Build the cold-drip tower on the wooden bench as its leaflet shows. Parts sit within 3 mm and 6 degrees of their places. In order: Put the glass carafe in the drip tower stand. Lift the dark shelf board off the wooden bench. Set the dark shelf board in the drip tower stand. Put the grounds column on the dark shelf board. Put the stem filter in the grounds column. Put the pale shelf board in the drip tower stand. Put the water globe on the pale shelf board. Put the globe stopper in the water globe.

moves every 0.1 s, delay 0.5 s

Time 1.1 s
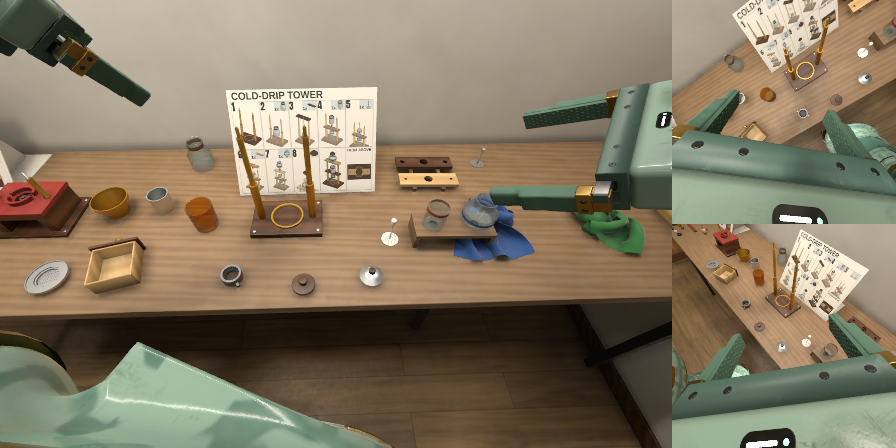C551 R549557318436554555551477583110e626564240 L431546345514583554572529437110e373543285

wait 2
L500499503501498498500
L500498507501495496500
L499497513502493493500
R500499499 L498495518503490490500
L498495523504487488500
L496493529506485486500
L494491535508483483500
R500500500 L491489540510481482500
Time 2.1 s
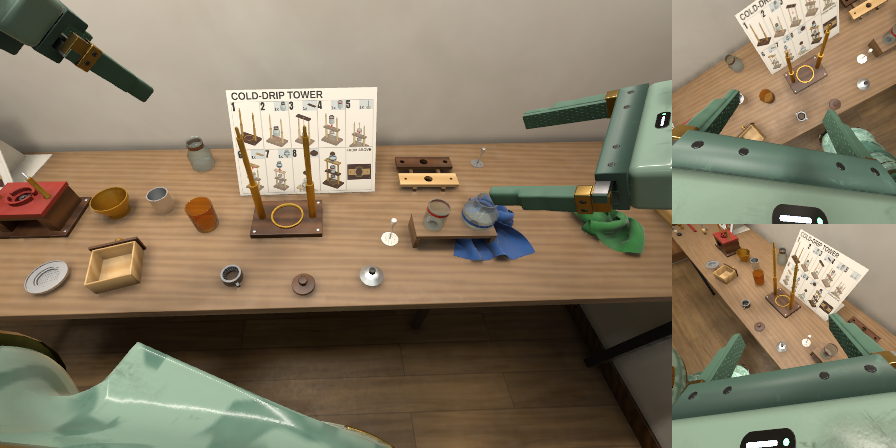C551 R549557318436554555551477583110e626564240 L431545347514582556576527441110e373543285

L487487544512480481500e503508505
L483484548514480480500
L480482550516480480500e504510507
L476480551519481481500e504509506
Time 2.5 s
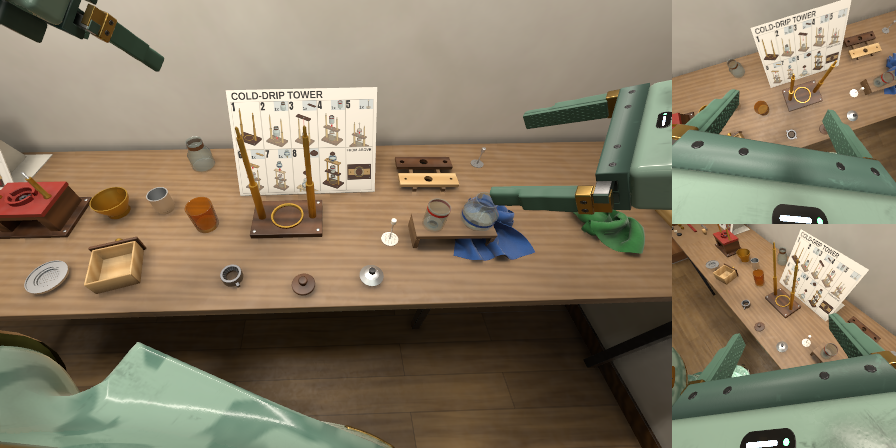C551 R549557318436554555551477583110e625564240 L429543358517575564590514459110e373544286

L473479549521483483500e504509506
L471478547523485485500e504508506
L471478543525487488500e505508507
L474478539525491491500e505506507
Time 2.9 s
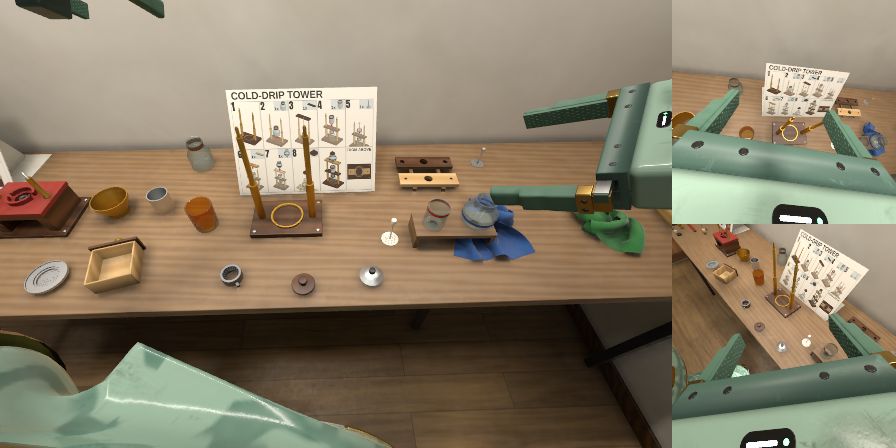C551 R549557318436554555551477583110e626564240 L423538377515558580599492488110e374545287

L479479533525495495500e504506505
L485483528524499499500e504504506
L493488523521503502500e504504505
L501494519518507505500e505504507
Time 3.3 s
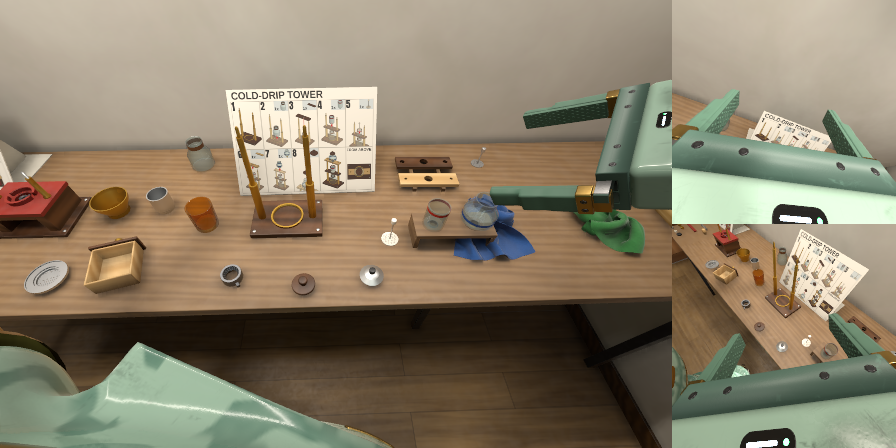C551 R549557318436554555551477583110e626564240 L411530397504529596595469505110e376548290

L509502516514510508500e505504506
L516511513510513511500e506505507
L520520510506515512500e506504508
L521529508501515513500
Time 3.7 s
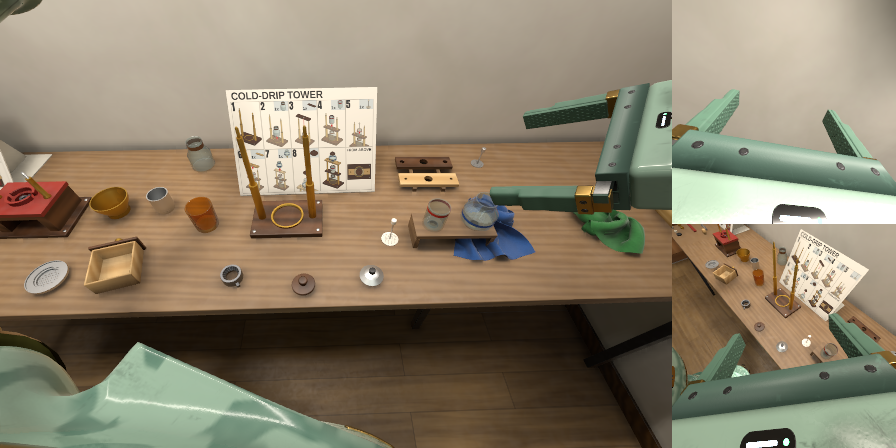C551 R549557318436554555551477583110e626564240 L403522411500496600593463499110e378551293

L521536506497515514500
L519540503494515514500e505503506
L516544500491514514500
L512547499489512513500
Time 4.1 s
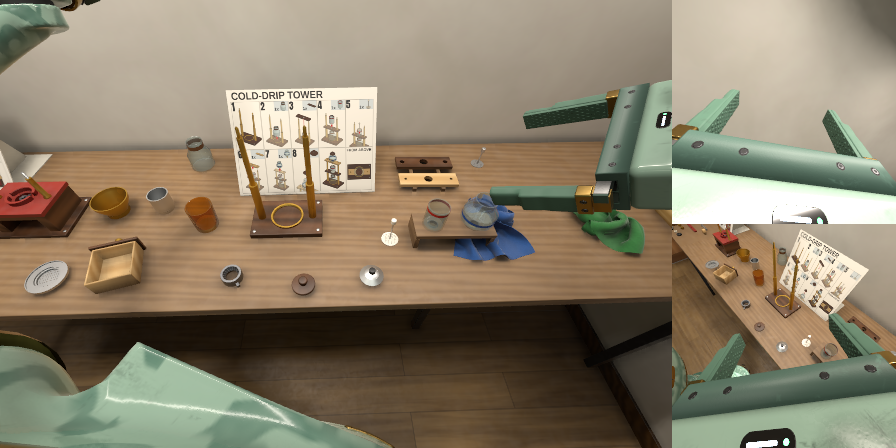C551 R549557318436554555551477583110e626564240 L408525418517479596595477478110e380552296

L508544497488510512500
L505541496488508511500e503500503
L501536495489506509500e503502503
L500532495490505507500e503502504
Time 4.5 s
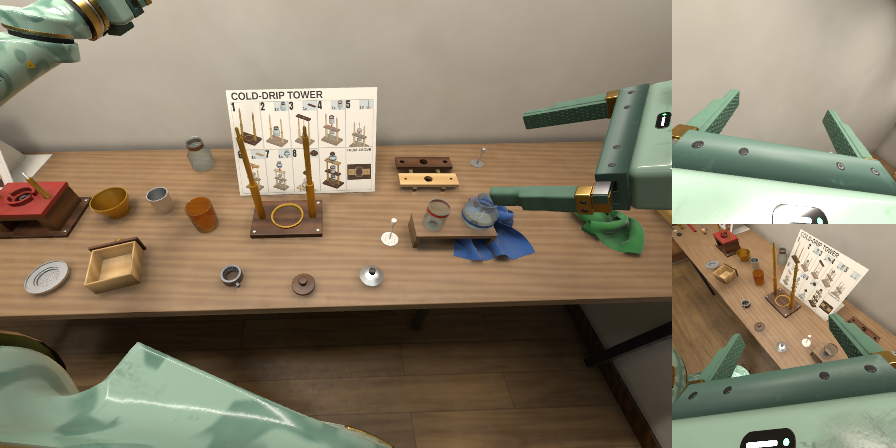C551 R549557318436554555551477583110e625564240 L416540420541490590590493458110e382553299

L498524495492503506500e501499502
L498516496494502504500e501500502
L499508498496501503500
L500503499
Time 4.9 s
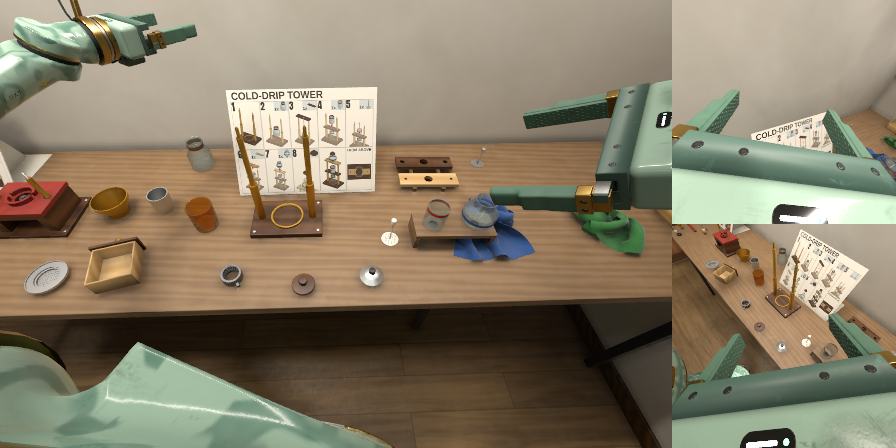C551 R549557318436554555551477583110e626564240 L420558419554512584584500446110e384553300

hold
hold
hold
hold
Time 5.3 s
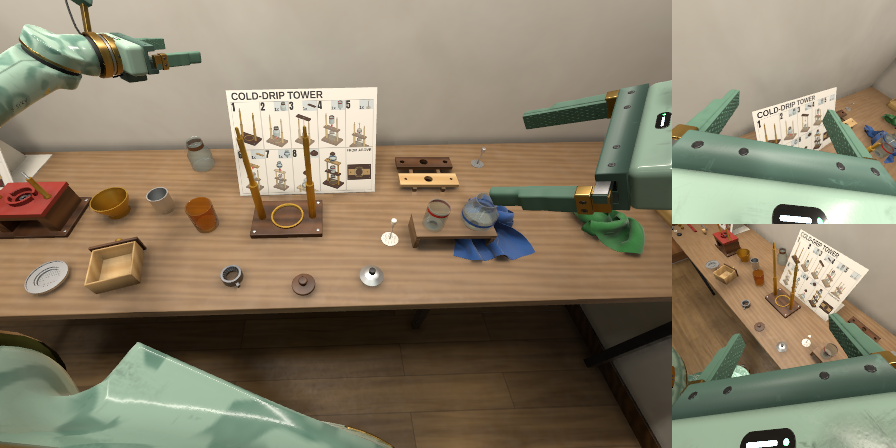C551 R549557318436554555551477583110e626564240 L419568417556525579582500442110e384554301

hold
L500499499
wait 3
R500501500 L500501500
R500506500e502505500 L500506500e500508501
R500514500e503511501 L500513500e500517501
R500520500e503518501 L500521500e499524501
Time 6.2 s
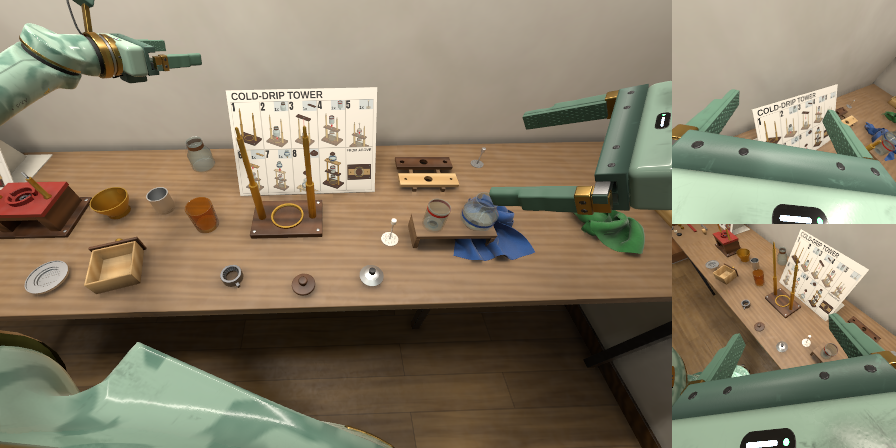C551 R549557318436554555551477583110e626564240 L419568417556526579582500442110e384553301

R500524500e503521500 L500525500e500526500
R500526500e503521499 L501526500e500525501
R500522499e503519501 L501522500e499522501
R500521499e503520502 L500520500e499521501
R500521500e503521502 L500521499499500500500e498522500
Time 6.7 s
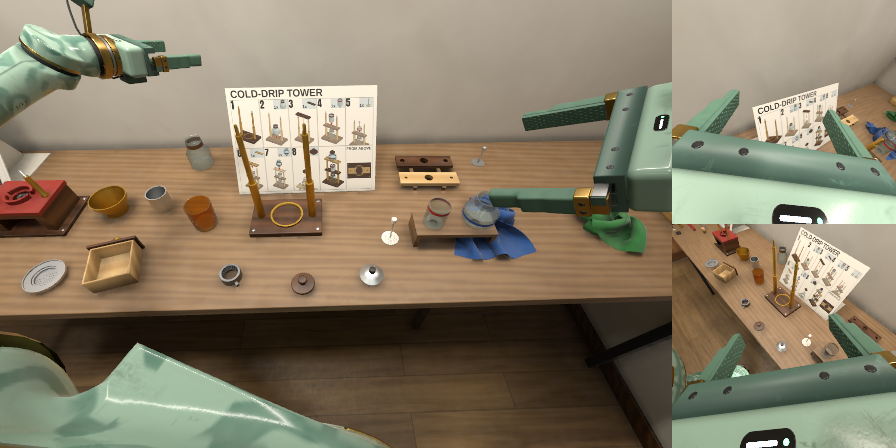C551 R549558318436554555551477583110e626563239 L419569417556526579582500442110e384554301

R500521500e503521503 L500521499e498521500
R500521500e503521503 L500521500e498522501
R500521500e503521504 L500521500e498522501
R500521499e503522504 L500522500e498522500
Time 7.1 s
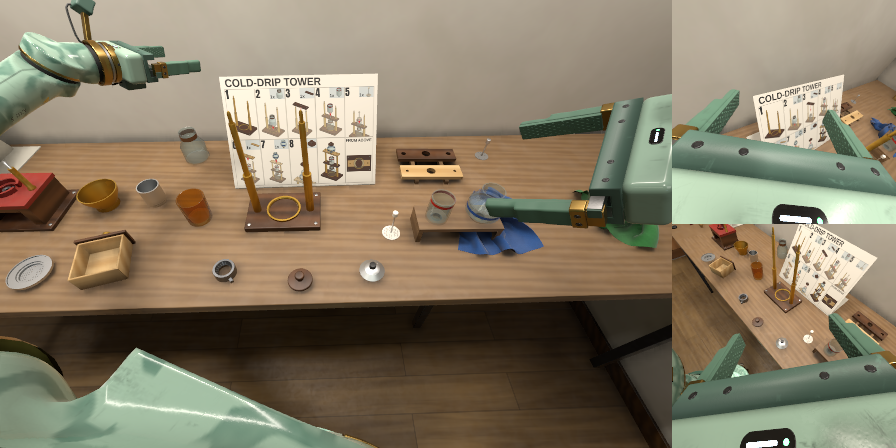C551 R548559315436554555551477583110e626563237 L419571415556526579582500442110e383556299

R500522499e503523503 L500521499e498522500
R500520499e503521503 L500519499e498521500
R500516499e503518505 L500515499501500500500e497519500
R499511498e503515506 L500510499e497515500
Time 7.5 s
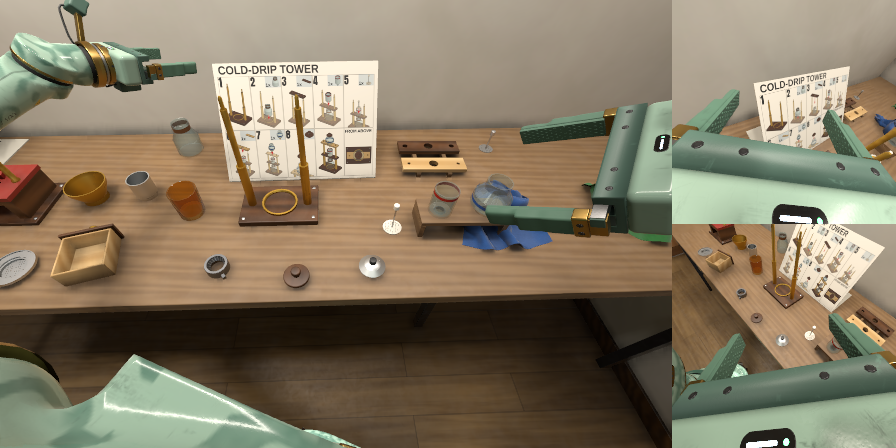C551 R547559313436554555551477583110e627563235 L417571412555527579582500442110e382556296

Le498509499
hold
hold
hold
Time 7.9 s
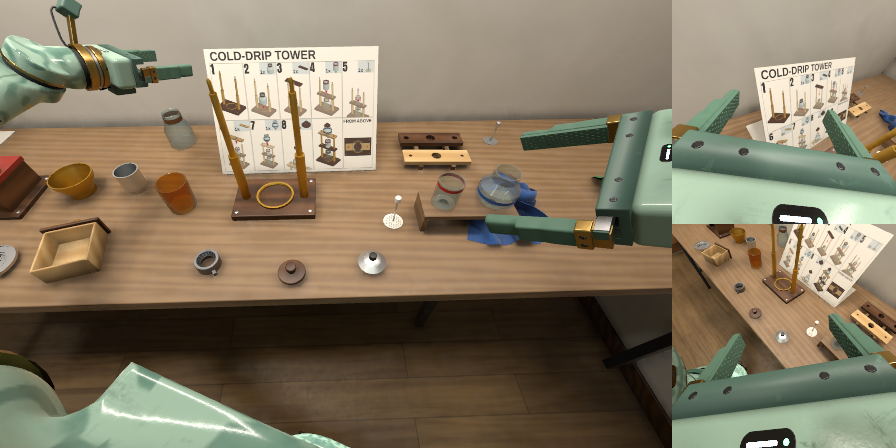C551 R546559310436554555551477583110e627563233 L416570409556527579582500442110e379555293

hold
R506495493498501500500
R512487485496501500500 L500500499
R518479476493502500500
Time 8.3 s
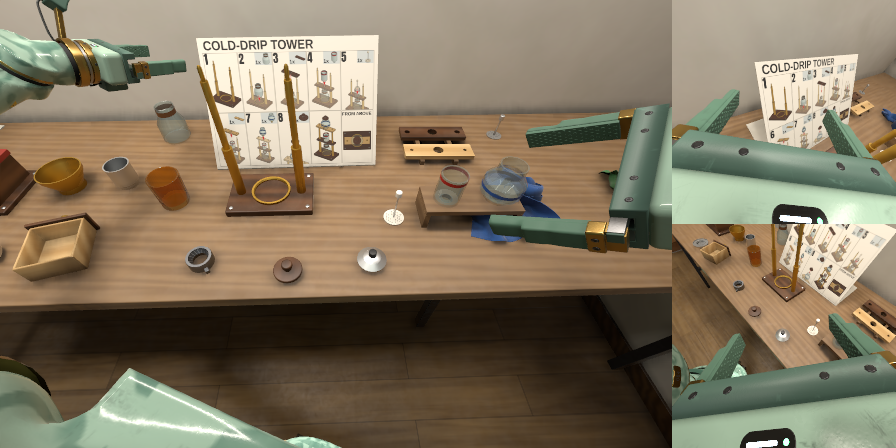C552 R545556307436554555551477583110e627561233 L415567407555526579582500443110e378554291

R522473471491502500500
R524470468490503500500
R525470467490503500500
R525471467490502500500
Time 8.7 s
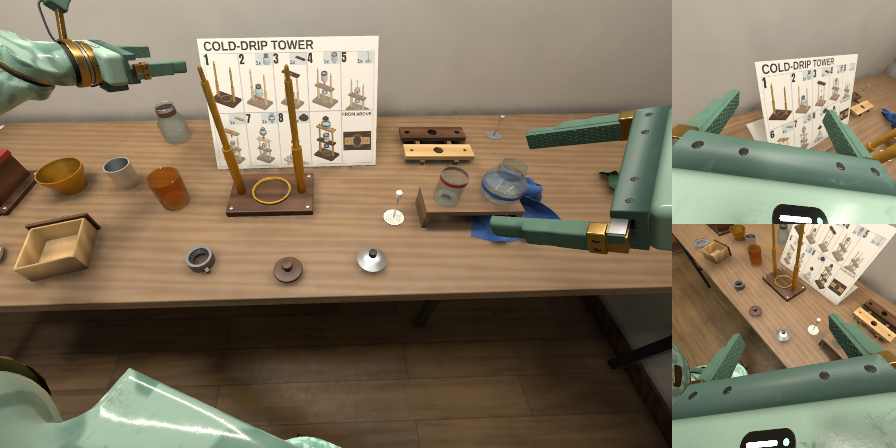C552 R546556306436554554552478583110e628561232 L415568407556526579582500442110e378554291

R523473470490502501500
R517479477492502501500
R511486484495501500500
R506492492
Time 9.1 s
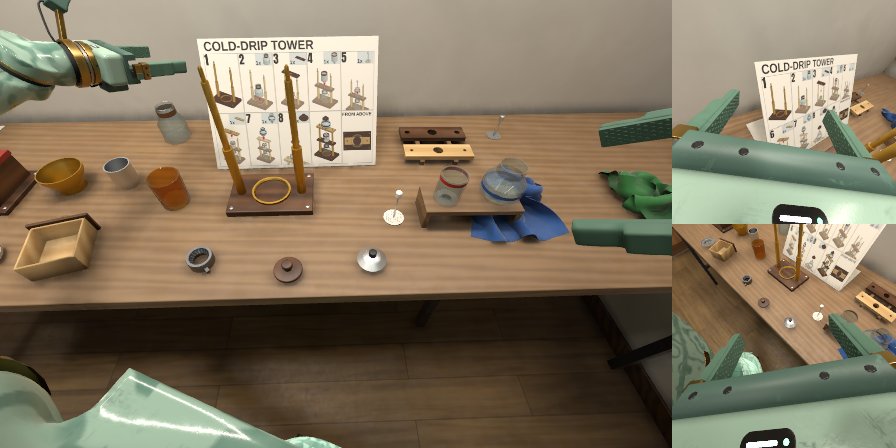C551 R555545295438560550555487583110e632552224 L415567407556526579582500442110e378554291

R502497497499500500500
hold
R500500500
hold
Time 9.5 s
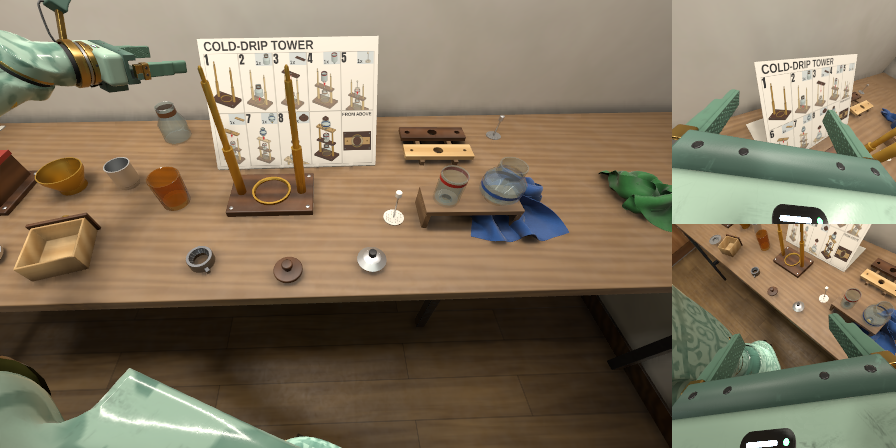C551 R564534283439566544558499582110e634545216 L415567407556526579582500442110e378554291

B502502502
B507505504
B512508507
B516511510
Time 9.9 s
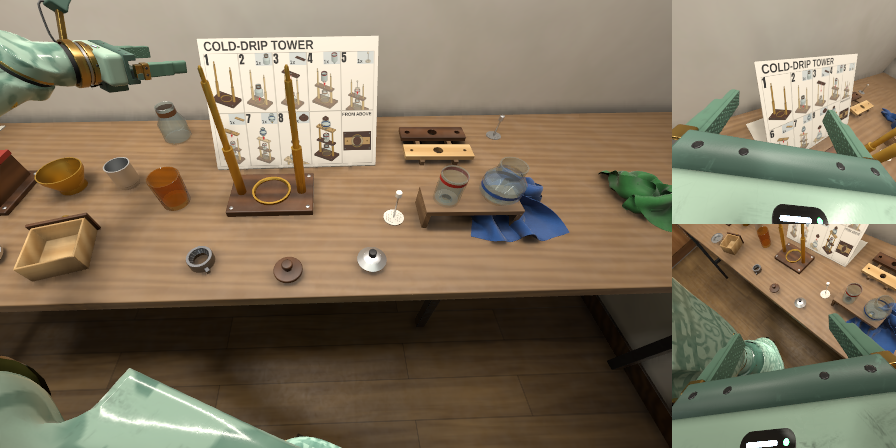C551 R566532281439567543558500582110e634543215 L415568407556526579582500442110e378554291

B520514512
B523516514
B526518516
B527519517
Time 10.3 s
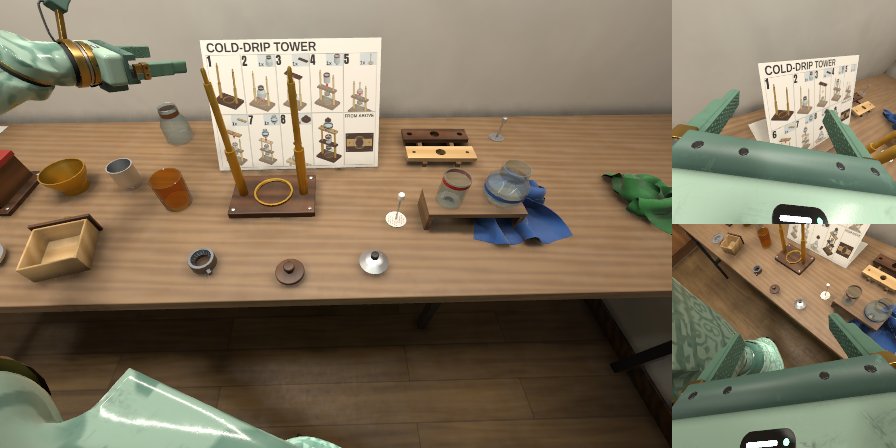C551 R566532281439567543558500582110e634543214 L415567407555526579582500443110e378554291

B528520517
B527519516
B525518515
B523516514
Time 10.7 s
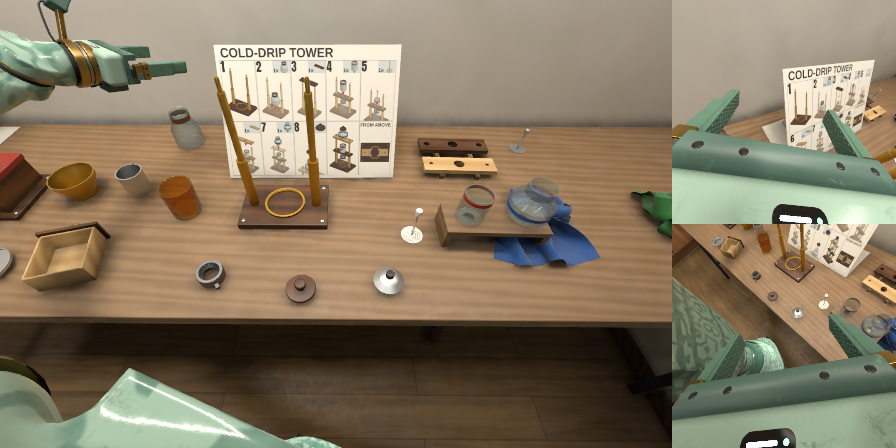C551 R566532281439567543558500582110e634543212 L415567407556526579582500442110e379554290

B520514512
B516512510
B511509507
B506505504
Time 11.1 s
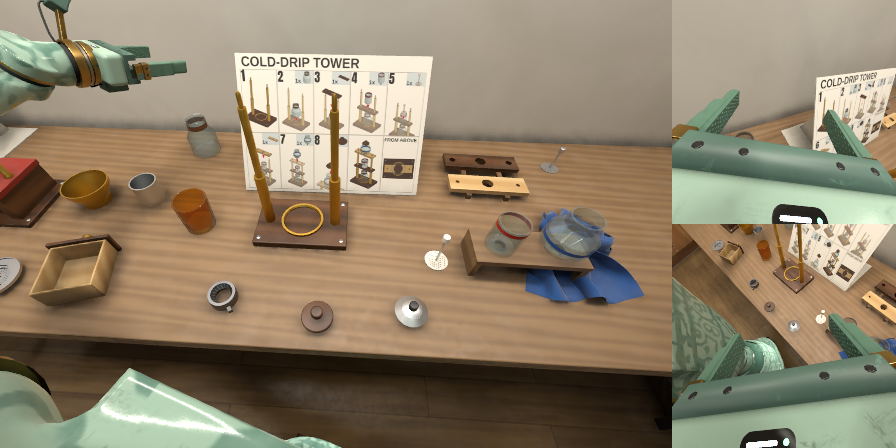C552 R566532281439567543558500582110e634543212 L415568407556526579582500442110e379554290

hold
hold
hold
hold
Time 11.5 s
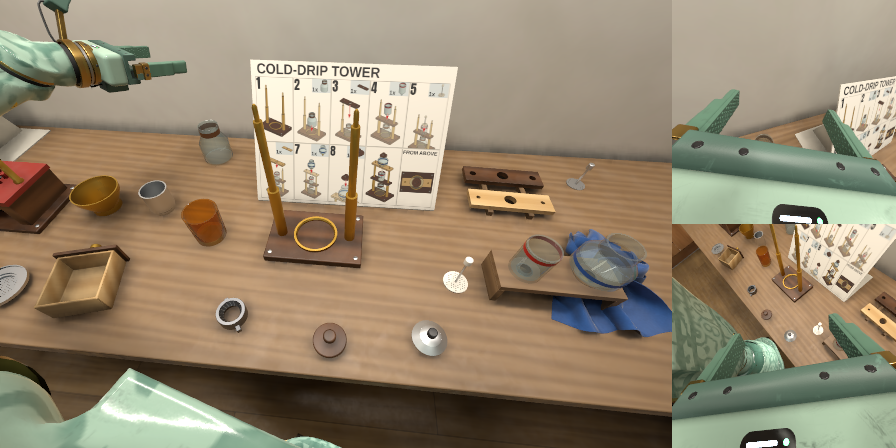C552 R566532281439567543558500582110e634543213 L415568407556526579582500442110e378554290

L500506500497497501470
L501513500494494502500
L503521499490491504500
L503527499487489505500
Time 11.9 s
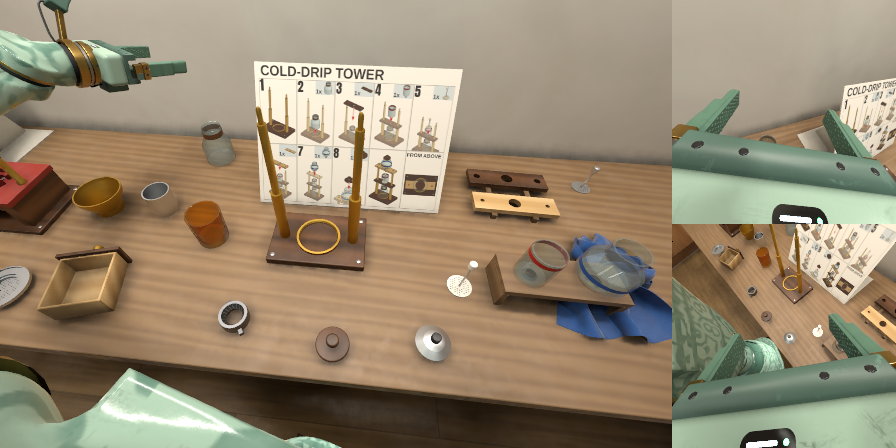C551 R566532281439567543558500582110e634543215 L415567407556526579582500442110e378554291

L502529499486488506500
L502530499485487505500
L502530499485486505500
L503529499486486506500
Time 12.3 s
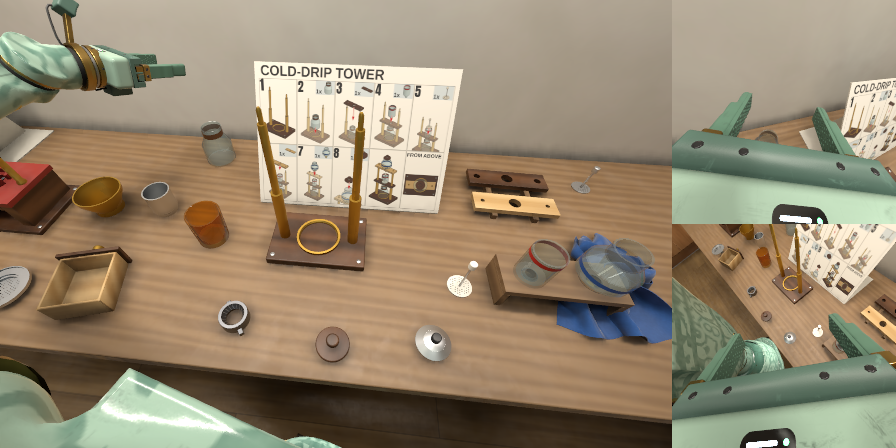C551 R566532281439567543558500582110e634543215 L416571407551532580585498447080e377553291

L503529498486487506500
L502529498486487506500
L502530501487488505500
L503529505489490504500
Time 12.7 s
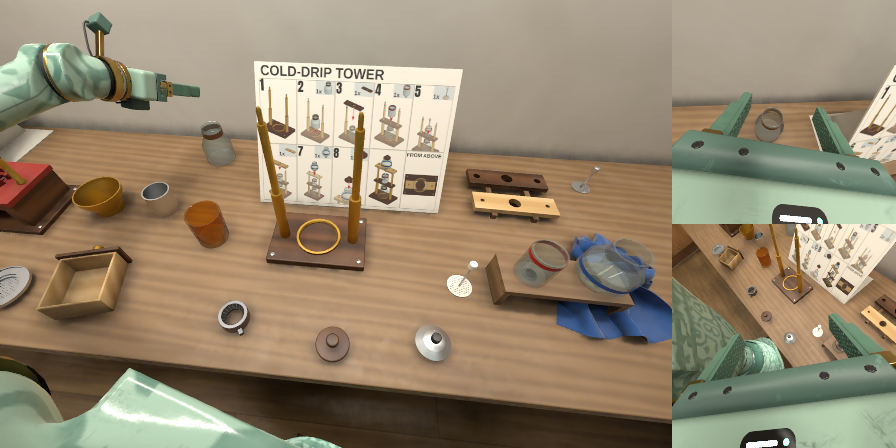C551 R566532281439567543558500582110e634543215 L418584406534552579593496463080e379551293

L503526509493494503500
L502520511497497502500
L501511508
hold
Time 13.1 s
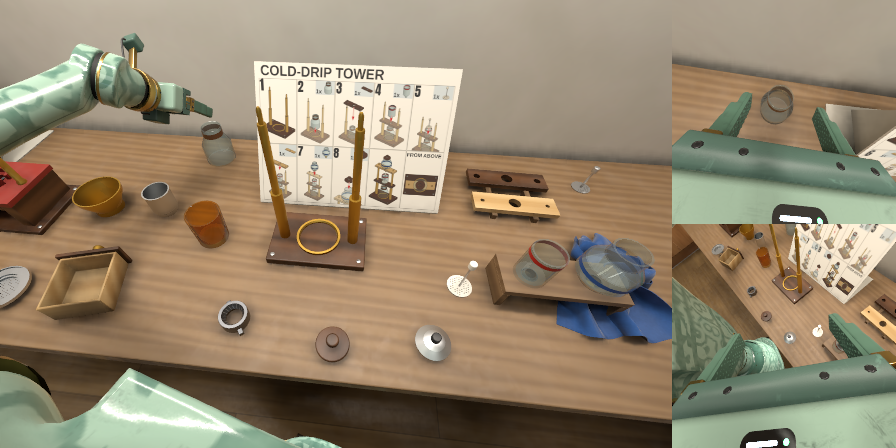C551 R566532281439567543558500582110e634543215 L419597406515569571598498482080e383555298

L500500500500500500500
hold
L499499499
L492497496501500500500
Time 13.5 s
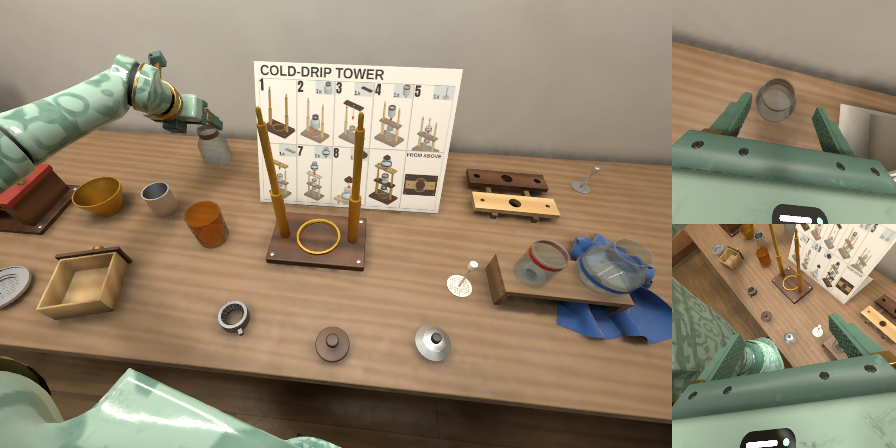C551 R566532281439567543558500582110e634543215 L420607410507575565599500489080e391559305

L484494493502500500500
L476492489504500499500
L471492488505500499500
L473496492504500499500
